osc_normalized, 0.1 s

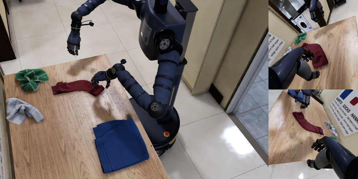R 501 -236 893, 0 0 -100, 43 90 0, 44, tips 15 17 124, 21 76 126, 4 76 125, -12 77 122, -27 79 109. L 411 100 884, 5 -4 -100, -72 69 -6, 50, tips 15 -14 124, 21 -80 126, 4 -79 125, -12 -79 121, -27 -81 110. Base. Camera 628 1166 2046, -25 -62 -74, -95 31 6

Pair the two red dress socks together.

[0.000, 0.000, 0.000, 0.000, 0.000, 0.000, 0.09, 0.000, 0.000, 0.000, 0.000, 0.000, 0.000, 0.000, 0.000, 0.000, 0.000, 0.000, 0.000, 0.000, 0.000, 0.000, -0.004, 0.002, -0.003, 0.000, 0.000, 0.000, -0.04, 0.000, 0.000, 0.000, 0.000, 0.000, 0.000, 0.000, 0.000, 0.000, 0.000, 0.000, 0.000, 0.000, 0.000, 0.000, 0.000, 0.000, 0.000]
